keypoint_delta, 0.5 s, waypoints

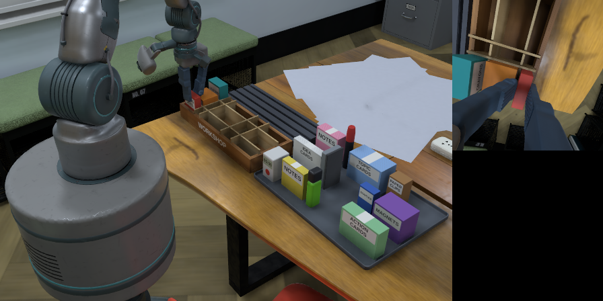R -132 709 1282, -1 100 0, -83 -1 -56, 20. Base. Camera 1556, -2 58 82, 100 3 0

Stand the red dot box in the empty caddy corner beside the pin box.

R500500500512501509487500492 B500500500
